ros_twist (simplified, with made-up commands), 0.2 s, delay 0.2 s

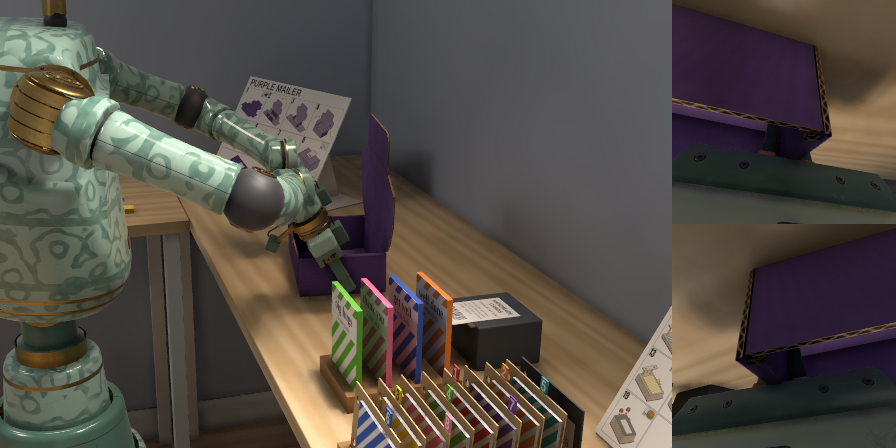R 539 -75 23, 49 -4 -87, 10 99 1, 9. L 562 159 24, 49 -5 -87, 9 100 0, 10. Base. Camera 161 -1582 647, 22 92 -31, 97 -23 1

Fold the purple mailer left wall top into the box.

right_twist: {linear: {x: -0.001, y: 0.003, z: -0.002}, angular: {x: 0.00, y: 0.00, z: 0.00}}
right_gripper: {position: 0.026}
left_twist: {linear: {x: 0.002, y: -0.002, z: 0.002}, angular: {x: 0.00, y: 0.00, z: 0.00}}
left_gripper: {position: 0.026}
cmd_vel: {linear: {x: 0.000, y: 0.000}, angular: {z: 0.00}}
